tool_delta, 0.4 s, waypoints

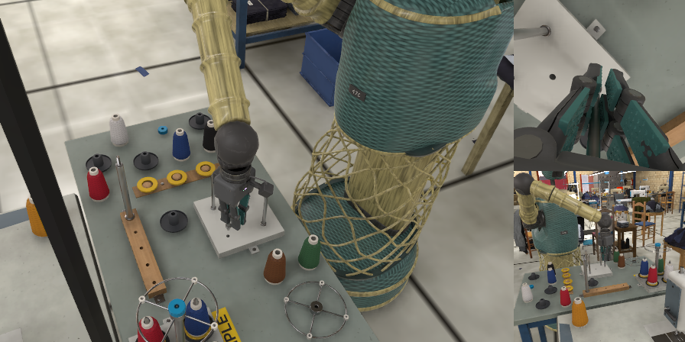R -5 870 705, 0 100 0, -59 0 -81, 8. Base. Camera 980, 4 71 70, 100 -6 0

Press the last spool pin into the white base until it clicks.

R498499523500500500492 B500500500
